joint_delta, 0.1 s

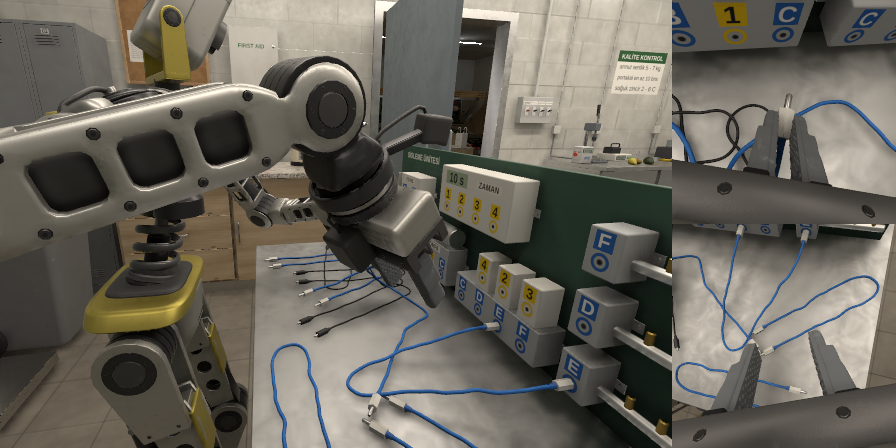R joints 114 114 -101 129 -85 70 -9, 342 -394 286, 53 24 -81, 42 -91 0, 45. L joints 28 23 -44 103 -162 68 29, 524 80 94, 62 -24 -75, -34 -94 1, 12. Torso joints 472. Base. Camera 198 -696 445, 20 94 -29, 98 -20 1

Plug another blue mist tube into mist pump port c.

R500501499500500499499500 L636524310453475503743488 B500500500
